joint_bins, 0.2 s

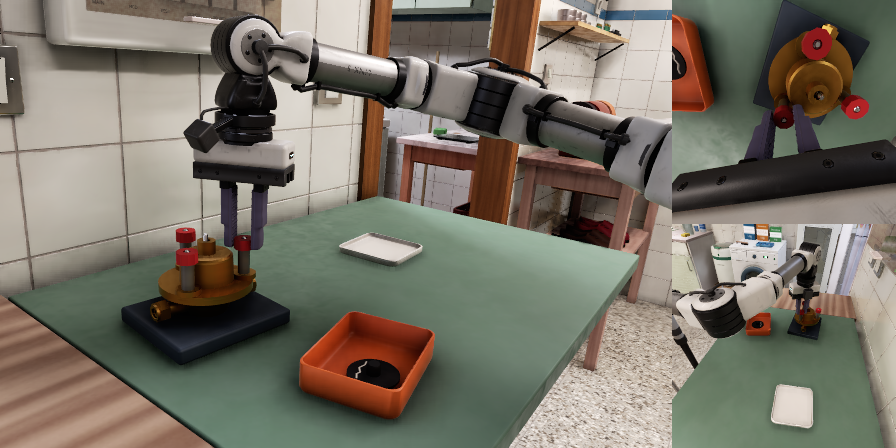R joints 28 98 -82 91 -81 97 -50, 756 171 974, 0 1 -100, 91 41 0, 23. Torso joints 608. Base. Camera 323 626 1183, 53 -80 -29, -83 -56 5

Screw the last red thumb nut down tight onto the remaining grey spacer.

129 132 124 129 132 124 213 0 128 128 128 128
